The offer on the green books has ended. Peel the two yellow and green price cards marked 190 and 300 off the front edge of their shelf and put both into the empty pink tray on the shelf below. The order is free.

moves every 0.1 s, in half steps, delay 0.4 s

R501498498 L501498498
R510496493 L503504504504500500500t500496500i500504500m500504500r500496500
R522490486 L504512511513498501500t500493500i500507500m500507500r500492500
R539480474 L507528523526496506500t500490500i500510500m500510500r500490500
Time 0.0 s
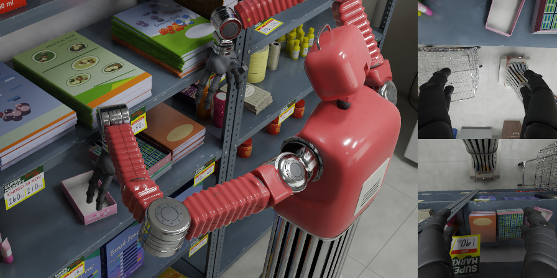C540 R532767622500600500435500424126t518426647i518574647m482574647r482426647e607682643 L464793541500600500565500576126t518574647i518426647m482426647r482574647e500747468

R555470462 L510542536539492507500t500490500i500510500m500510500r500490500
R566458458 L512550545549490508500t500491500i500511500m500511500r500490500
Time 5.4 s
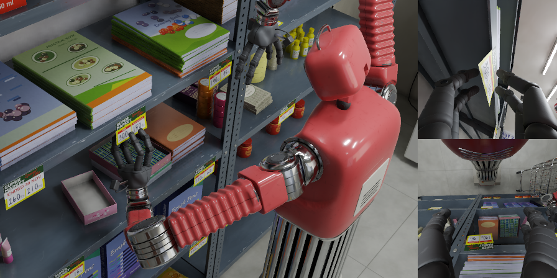C540 R558736611500600500435500424126t518426647i518574647m482574647r482426647e632674646 L471769569484412544577461450030t518523647i518477647m482477647r482523647e494772479

Lt500495500i500506500m500506500r500494500
Lt500495500i500506500m500506500r500494500
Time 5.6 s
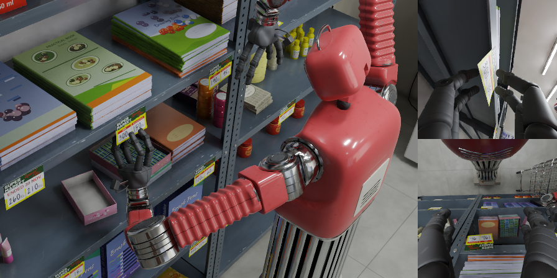C540 R558736611500600500435500424126t518426647i518574647m482574647r482426647e632674646 L472769569484412544577461450027t518521647i518479647m482479647r482521647e494772479

Lt500495500i500506500m500506500r500494500
Lt500495500i500506500m500506500r500494500
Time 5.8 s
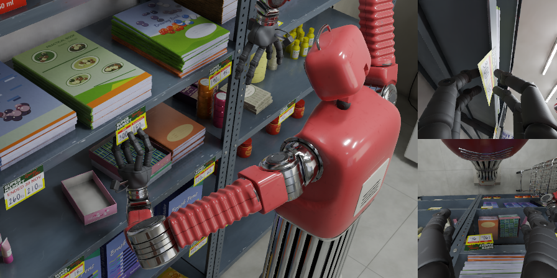C540 R558736611500600500435500424126t518426647i518574647m482574647r482426647e632674646 L471769569484412544577461450020t518518647i518482647m482482647r482518647e494772479

Lt500495500i500506500m500506500r500494500
Lt500495500i500506500m500506500r500494500
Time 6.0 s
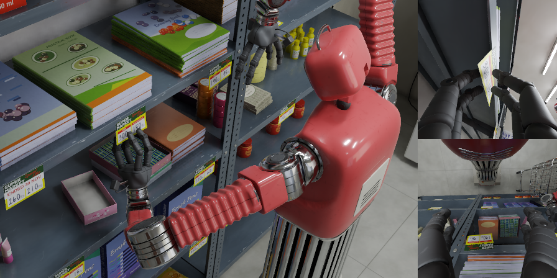C540 R558736611500600500435500424126t518426647i518574647m482574647r482426647e632674646 L471769569484412544577461450013t518515647i518486647m482486647r482514647e494772479

L501496498497500496500t500495500i500501499r500499499
L504496495493500492500t500493496i500514493m500512494r500486493
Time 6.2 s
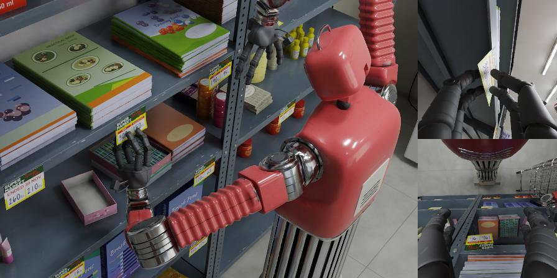C540 R558736611500600500435500424126t518426647i518574647m482574647r482426647e632674646 L471769569484412544577461450007t518512647i518489647m482489647r482511647e494772479

L511494492489502486500t500481488i500531480m500529481r500468480
L515494487483502479500t500471478i500545464m500542464r500456465
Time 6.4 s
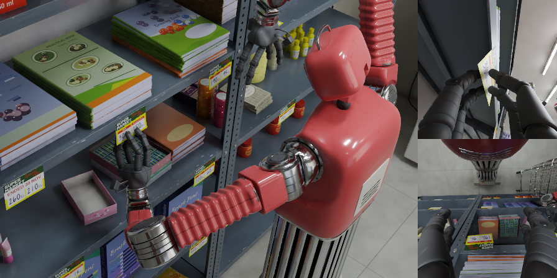C540 R558736611500600500435500424126t518426647i518574647m482574647r482426647e632674646 L472769569484412544577461450001t518508647i518491648m482492647r482509648e494772479

L519494482480500477500t500470478i500545461m500543461r500456463
L520492481478500476500t500472480i500545462r500457464
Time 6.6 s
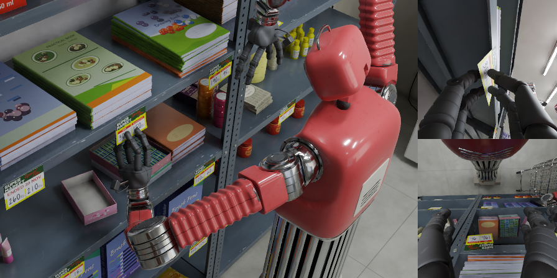C540 R558736611500600500435500424126t518426647i518574647m482574647r482426647e632674646 L472769569483413546576459450000t518507647i518492648m482494647r482509647e494772478

L523492480480502477500m500543462
L528492478482502481500
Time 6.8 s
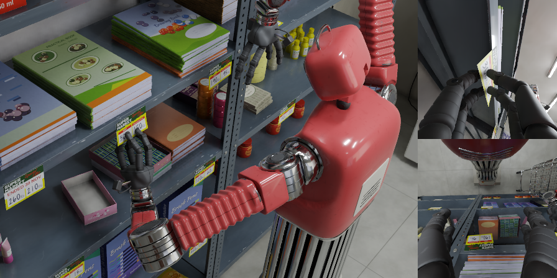C540 R558736611500600500435500424126t518426647i518574647m482574647r482426647e632674646 L473769568478416550573452452000t518504645i518493646m482495646r482506646e496770475

L528492478487500485500
L523492480492500489500
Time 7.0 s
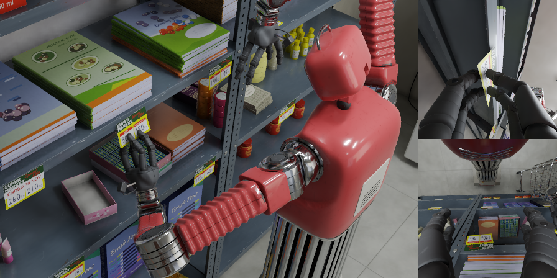C540 R558736611500600500435500424126t518426647i518574647m482574647r482426647e632674646 L474769566471422556569442456000t518503644i518494646m482496646r482505645e499767469

L514496489494500493500
L506498496
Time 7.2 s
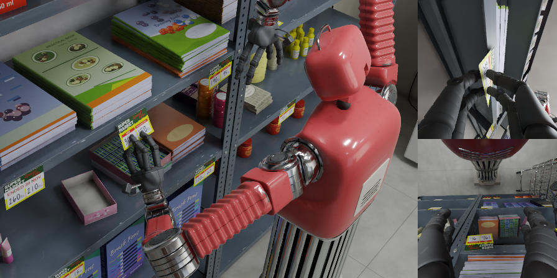C540 R558736611500600500435500424126t518426647i518574647m482574647r482426647e632674646 L477768565465429561563434460000t518503644i518494646m482496646r482505645e504764463

hold
hold
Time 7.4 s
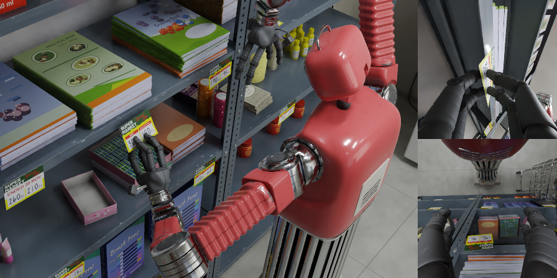C540 R558736611500600500435500424126t518426647i518574647m482574647r482426647e632674646 L480768562461434564560429463000t518503644i518494646m482496646r482505645e509761458

hold
L503514495500498496500
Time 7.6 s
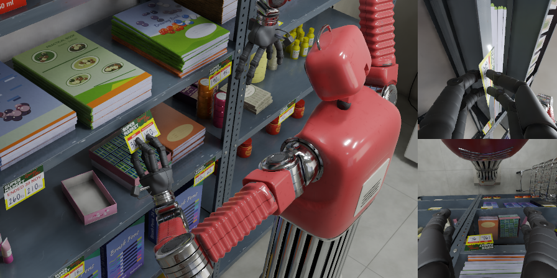C540 R558736611500600500435500424126t518426647i518574647m482574647r482426647e632674646 L481768561460436566558427464000t518503644i518494646m482496646r482505645e511759455

L502536492498494490500
L497564492497486479500
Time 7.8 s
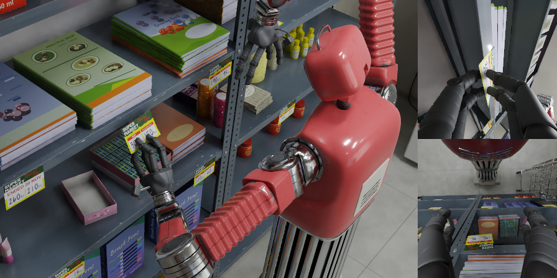C540 R558736611500600500435500424126t518426647i518574647m482574647r482426647e632674646 L481768561460436566558427464000t518503644i518494646m482496646r482505645e512759455

L488584497497480468500
L473592510498474457500
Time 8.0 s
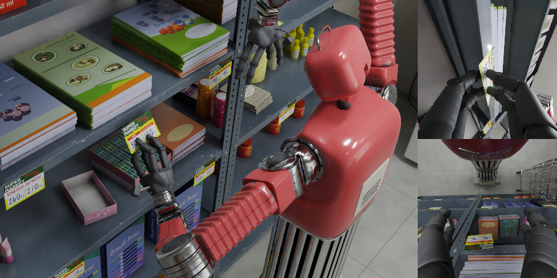C540 R558736611500600500435500424126t518426647i518574647m482574647r482426647e632674646 L481768561460436565558427464000t518503644i518494646m482496646r482505645e512759455

L460586523498470453500r500458466e451540559
L453574535497470450500
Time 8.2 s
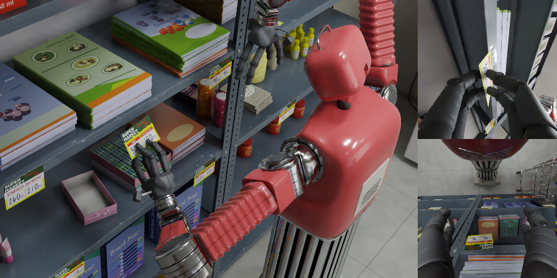C540 R558736611500600500435500424126t518426647i518574647m482574647r482426647e632674646 L481773560455439565555424467000t518503644i518494646m482496646r482505645e511760456

L450562541496470447500
L449554542497472446500
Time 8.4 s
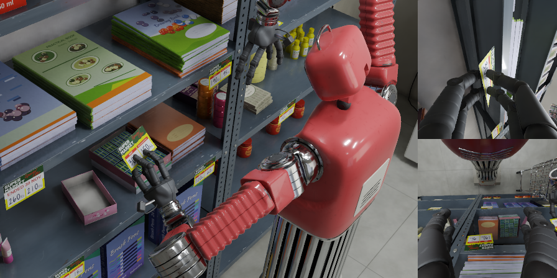C540 R558736611500600500435500424126t518426647i518574647m482574647r482426647e632674646 L478783560442446561547416471000t518503644i518494646m482496646r482505645e508763459

L449548542499472446500
L452544542499470446500t500473481i500545461m500543461
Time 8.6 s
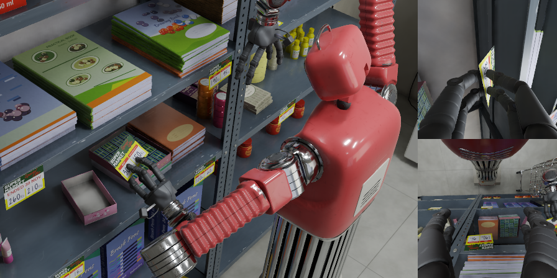C540 R558736611500600500435500424126t518426647i518574647m482574647r482426647e632674646 L473793563427458554534409476000t518503644i518494646m482496646r482505645e503768465

L455540541499470446500e465504565
L458538538499472445500e469496561
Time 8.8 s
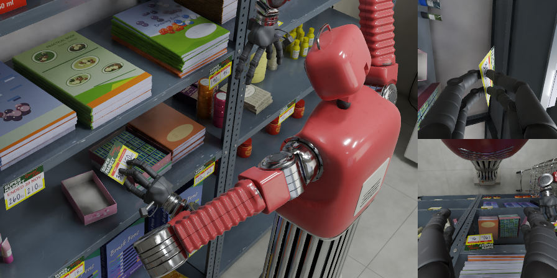C540 R558736611500600500435500424126t518426647i518574647m482574647r482426647e632674646 L467800567415474546519404480000t518503644i518494646m482496646r482505645e498771472

L460536534499472445500e475496559
L464536530497474446500e479494554
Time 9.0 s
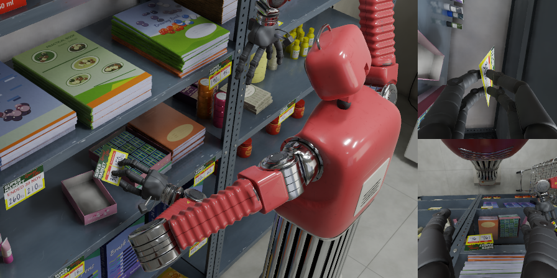C540 R558736611500600500435500424126t518426647i518574647m482574647r482426647e632674646 L461806571408491537502402481000t518503644i518494646m482496646r482505645e495773478

L467534529497474446500
L472534527499472445500
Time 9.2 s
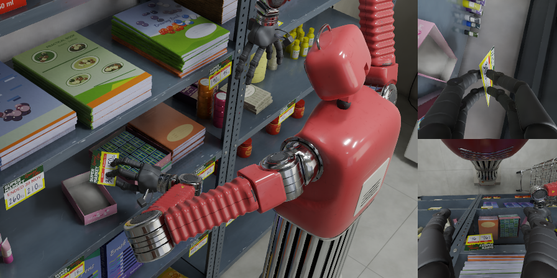C540 R558736611500600500435500424126t518426647i518574647m482574647r482426647e632674646 L456810575404510527485403481000t518503644i518494646m482496646r482505645e491774485

L476534522499472445500
L478532518498476448500
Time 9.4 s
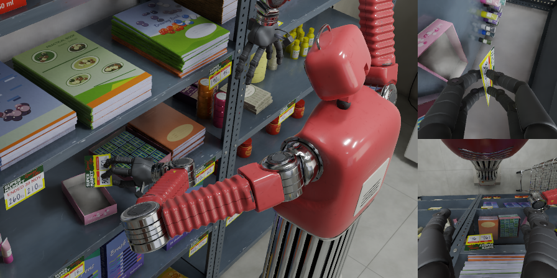C540 R558736611500600500435500424126t518426647i518574647m482574647r482426647e632674646 L452815579406528517468408478000t518503644i518494646m482496646r482505645e488774491

L482530514500478453500
L489522508499484464500
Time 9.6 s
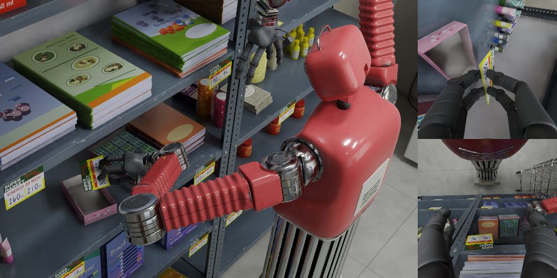C540 R558736611500600500435500424126t518426647i518574647m482574647r482426647e632674646 L449819582412547508453415475000t518503644i518494646m482496646r482505645e486773497

L496512505500490476500
L498504504501494487500
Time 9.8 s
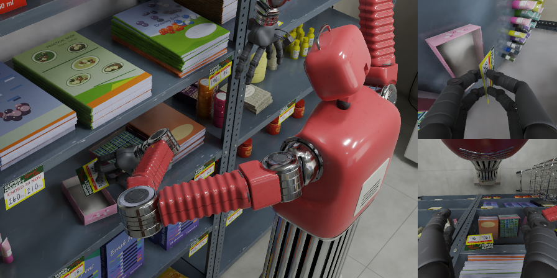C540 R558736611500600500435500424126t518426647i518574647m482574647r482426647e632674646 L446824584422563500440426470000t518503644i518494646m482496646r482505645e485773502

hold
hold
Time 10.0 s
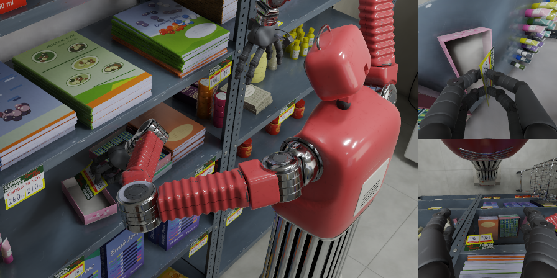C540 R558736611500600500435500424126t518426647i518574647m482574647r482426647e632674646 L445827585434574494432436465000t518503644i518494646m482496646r482505645e484773506

Lt500474482
hold
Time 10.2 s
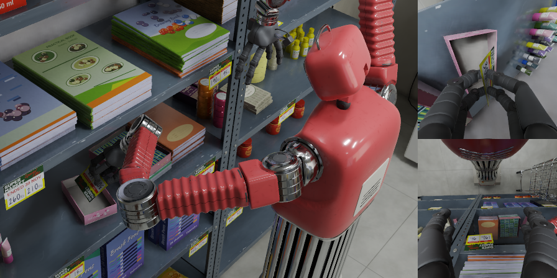C540 R558736611500600500435500424126t518426647i518574647m482574647r482426647e632674646 L444829586440579492428442463000t518503644i518494646m482496646r482505645e483773508

hold
L495508496501502498500
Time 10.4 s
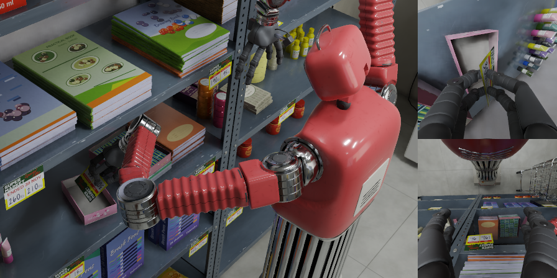C540 R558736611500600500435500424126t518426647i518574647m482574647r482426647e632674646 L444829586440580492428442462000t518503644i518494646m482496646r482505645e483773509

L487518494503502495500
L481528493504502491500
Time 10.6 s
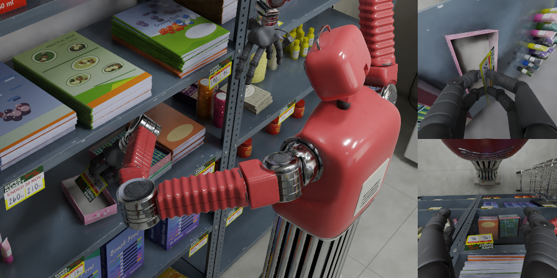C540 R558736611500600500435500424126t518426647i518574647m482574647r482426647e632674646 L444829586440580492428442462000t518504644i518494646m482496646r482505645e483773509

L480532495508500488500
L481534493509500486500
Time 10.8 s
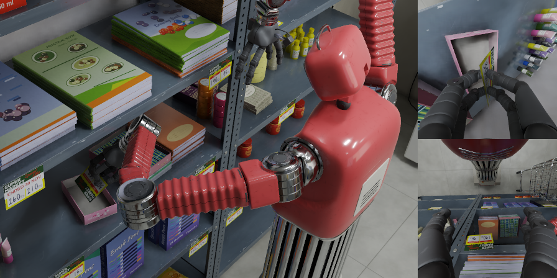C540 R558736611500600500435500424126t518426647i518574647m482574647r482426647e632674646 L444829586440580492428442462000t518504644i518494646m482496646r482505645e483773509

L485532495508500488500
L489526495507500490500m500543460r500458467
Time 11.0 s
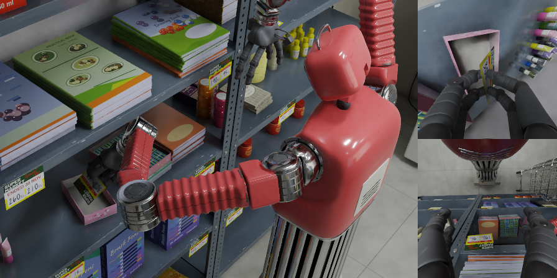C540 R558736611500600500435500424126t518426647i518574647m482574647r482426647e632674646 L443832585442581494426444462000t518504644i518494646m482496646r482505645e483773508

L493518497506500492500t500480487i500537473m500536472r500466477
L496508498t500493496i500514493m500514493r500487494
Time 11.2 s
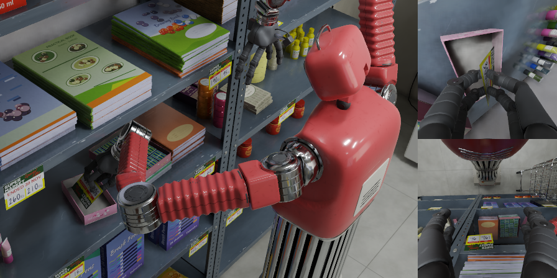C540 R558736611500600500435500424126t518426647i518574647m482574647r482426647e632674646 L440836585446584496423449461000t518504644i518494646m482496646r482505645e484774507

Lt500501500i500500501m500500501r500499500
Li500499500m500499500r500500499
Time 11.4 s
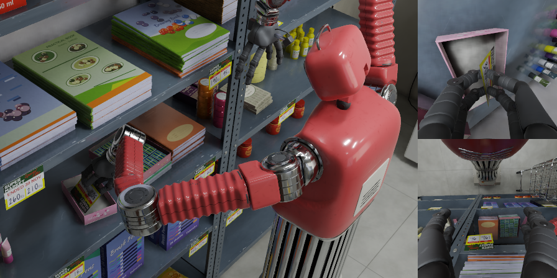C540 R558736611500600500435500424126t518426647i518574647m482574647r482426647e632674646 L439840584450586498421453459000t518504644i518494646m482496646r482505645e484775506

Lr500500499
Lt500500499i500500499m500500499r500500499
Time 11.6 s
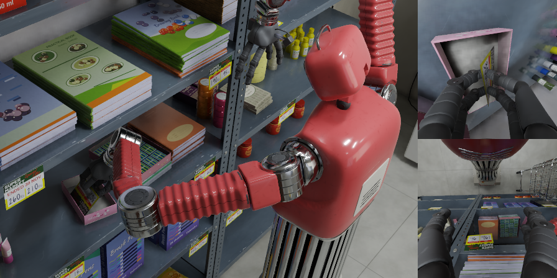C540 R558736611500600500435500424126t518426647i518574647m482574647r482426647e632674646 L438842584452588500420457458000t518504644i518494646m482496646r482506645e484776505

Lt500502500i500498499m500498499r500502500
Lt500508500i500493499m500492499r500507500
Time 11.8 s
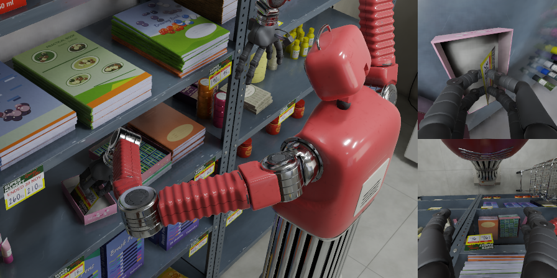C540 R558736611500600500435500424126t518426647i518574647m482574647r482426647e632674646 L438841584452588500420456458000t518506645i518493647m482494647r482507646e485776505

Lt500511501i500490499m500489499r500510500
Lt500508502i500493500m500492501r500507501
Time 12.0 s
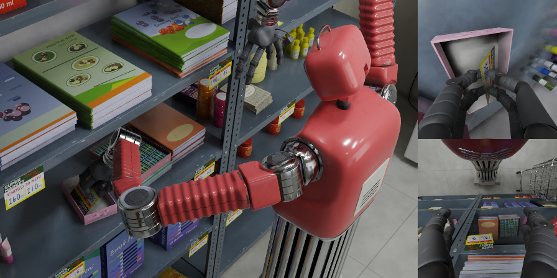C540 R558736611500600500435500424126t518426647i518574647m482574647r482426647e632674646 L438842584452588500420456458000t518506645i518491647m482493646r482508646e485776505

Lt500503502i500497501m500496501
Lt500500501
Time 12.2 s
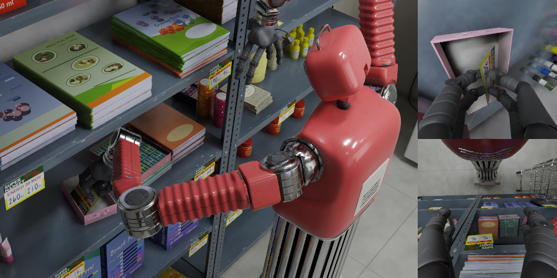C540 R558736611500600500435500424126t518426647i518574647m482574647r482426647e632674646 L438842584452588500420456459001t518507645i518491646m482492646r482509646e485776505

hold
hold
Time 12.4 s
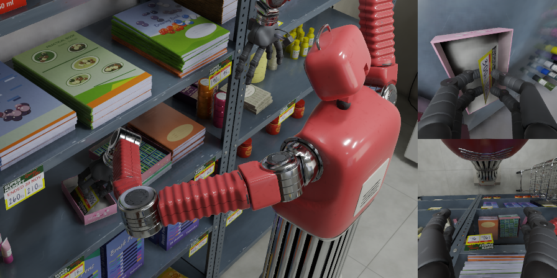C540 R558736611500600500435500424126t518426647i518574647m482574647r482426647e632674646 L438842584452588500420456459015t518515645i518485646m482485645r482515646e485776505

hold
L507486499498500504500t500501500i500499500m500499500r500501500
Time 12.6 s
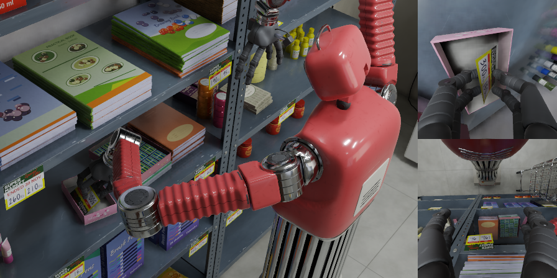C540 R558736611500600500435500424126t518426647i518574647m482574647r482426647e632674646 L438842584452588500420456459018t518516647i518483647m482483646r482517647e485776505

L515472500496502509500t500505500i500496500m500496500r500504500
L528454502492502518500t500507500i500494500m500494500r500506500
L538442504488504525500t500505500
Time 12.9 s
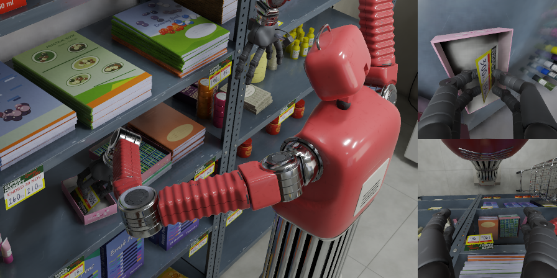C540 R558736611500600500435500424126t518426647i518574647m482574647r482426647e632674646 L438842584452588500420456459017t518516647i518483647m482483646r482517647e485776505

L544438510488512534500e496484505
L546442515493520539500e496484503
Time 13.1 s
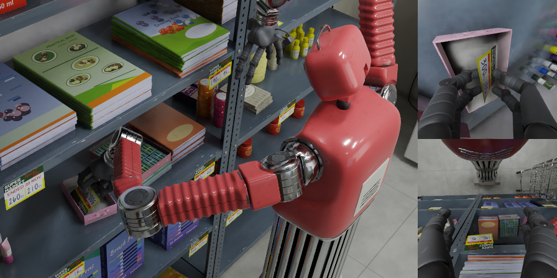C540 R558736611500600500435500424126t518426647i518574647m482574647r482426647e632674646 L439840584451587499421455459018t518517647i518483647m482483646r482517647e484776505

L548450520498528543500e500496500
L548458525500532547500
